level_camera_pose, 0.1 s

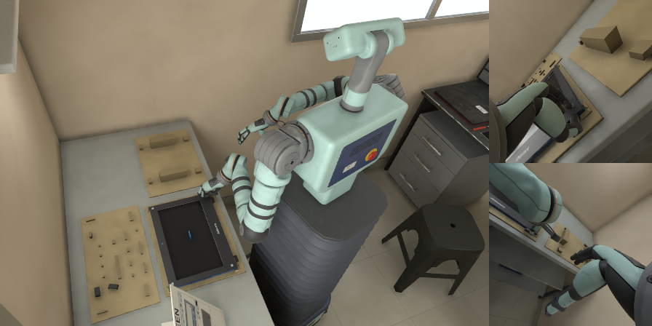R 124 1010 1049, -4 100 0, -100 -4 -7, 81, tips 13 -10 103, 18 89 104, 3 89 106. L -37 1167 885, -2 100 1, 93 2 36, 5, tips 15 -26 90, 15 -51 89, 6 -36 62. Base. Camera 2005, 7 73 68, 100 -9 0
R531752512496600500400496493081t500500500i500500500m500500500 L491792471498600501593502536005t500500500i500500500m500500500 B500500500

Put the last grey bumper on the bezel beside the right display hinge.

R531752513497600500400497493081m501499501 L491794471500600500593500536008i498492509m500500499
